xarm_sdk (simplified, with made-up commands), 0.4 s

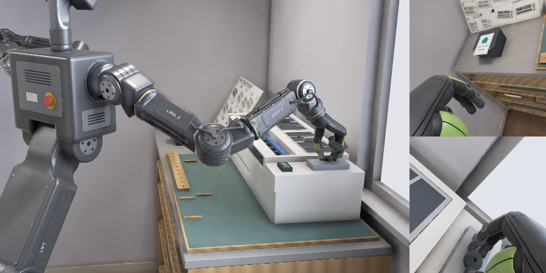R 417 -679 197, -1 0 -100, 76 -65 -1, 19, tips 16 30 124, 24 65 126, 6 65 125, -10 40 61, -21 39 55. L 410 249 249, 1 1 -100, -100 1 -1, 47, tips 15 -16 125, 24 -78 126, 6 -78 126, -10 -40 66, -21 -39 59. Base. Camera -948 -1238 639, 78 57 -26, 59 -80 1
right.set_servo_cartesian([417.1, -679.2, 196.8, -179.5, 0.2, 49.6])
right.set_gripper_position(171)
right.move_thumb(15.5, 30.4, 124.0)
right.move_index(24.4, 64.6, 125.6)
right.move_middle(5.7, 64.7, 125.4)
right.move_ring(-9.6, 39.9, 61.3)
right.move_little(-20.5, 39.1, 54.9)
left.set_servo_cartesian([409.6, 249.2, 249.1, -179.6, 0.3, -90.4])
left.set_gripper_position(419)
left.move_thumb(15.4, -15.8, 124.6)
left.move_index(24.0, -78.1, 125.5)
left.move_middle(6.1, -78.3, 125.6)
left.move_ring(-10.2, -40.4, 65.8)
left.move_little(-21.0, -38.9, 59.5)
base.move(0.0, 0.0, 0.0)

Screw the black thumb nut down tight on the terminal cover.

right.set_servo_cartesian([417.2, -680.5, 198.2, -179.9, 0.1, -2.1])
right.set_gripper_position(38)
right.move_thumb(17.9, 49.3, 117.9)
right.move_index(22.5, 53.6, 121.7)
right.move_middle(5.3, 54.7, 121.4)
right.move_ring(-9.6, 39.9, 58.3)
right.move_little(-20.9, 40.2, 51.7)
left.set_servo_cartesian([409.6, 249.0, 249.2, -179.6, 0.3, -90.5])
left.set_gripper_position(418)
left.move_thumb(15.3, -15.4, 124.5)
left.move_index(24.0, -78.6, 125.5)
left.move_middle(6.0, -79.0, 125.7)
left.move_ring(-10.3, -40.5, 65.7)
left.move_little(-20.6, -38.9, 59.4)
base.move(-0.2, -0.1, 0.0)
